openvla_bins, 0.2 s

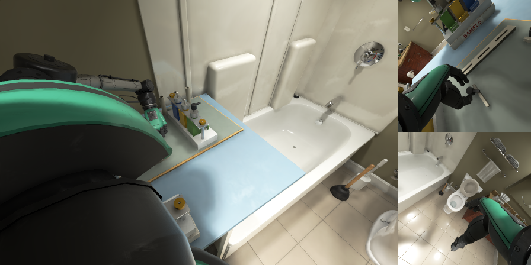R 584 115 -82, 2 73 69, 76 -46 46, 96, tips 15 -12 123, 21 106 124, 4 106 125, -13 107 122, -28 104 102. L -188 32 703, 2 73 69, -41 -62 67, 31, tips 15 -24 124, 24 -69 125, 7 -70 126, -10 -41 66, -21 -39 59. Base. Head 50 42. Camera 554, -3 -73 -69

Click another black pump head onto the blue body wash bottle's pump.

128 128 128 128 128 128 255 128 128 128 128 128 128 128 128 128 128 128 128 128 128 128 128 128 128 128 128 128 82 128 128 128 128 128 128 128 128 128 128 128 128 128 128 128 128 128 128 128 128
